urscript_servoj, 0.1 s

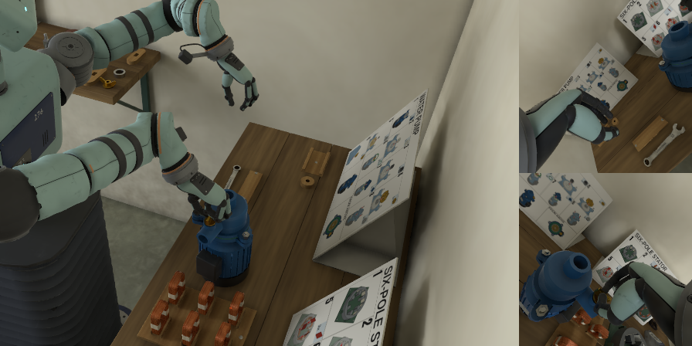R joints 122 54 -96 110 103 -88 120, 514 -74 213, 0 0 -100, 99 -14 0, 0, tips 15 31 90, 16 45 92, 5 37 53. L joints 77 78 -36 120 113 -108 85, 482 237 267, 0 1 -100, -99 14 0, 16, tips 13 -25 105, 18 -53 105, 3 -54 105. Torso joints 230. Base. Camera 702 -716 938, -12 74 -67, 97 23 8
servoj([2.1374, 0.9341, -1.6731, 1.9276, 1.8044, -1.5353, 2.0939]) # right
rq_move(255) # right
set_thumb([0.015, 0.031, 0.090]) # right
set_index([0.016, 0.045, 0.092]) # right
set_middle([0.005, 0.037, 0.053]) # right
servoj([1.3421, 1.3648, -0.6202, 2.0906, 1.9740, -1.8812, 1.4820]) # left
rq_move(205) # left
set_thumb([0.013, -0.025, 0.105]) # left
set_index([0.018, -0.053, 0.105]) # left
set_middle([0.003, -0.054, 0.105]) # left
set_torso([0.230])
set_base([0.000, 0.000, 0.0000])

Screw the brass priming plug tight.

servoj([2.2730, 0.7865, -1.8242, 1.8213, 2.0418, -1.7141, 2.5220]) # right
rq_move(254) # right
set_thumb([0.016, 0.037, 0.087]) # right
set_index([0.017, 0.037, 0.087]) # right
set_middle([0.005, 0.037, 0.054]) # right
servoj([1.3449, 1.3647, -0.6210, 2.0929, 1.9753, -1.8826, 1.4856]) # left
set_thumb([0.012, -0.025, 0.105]) # left
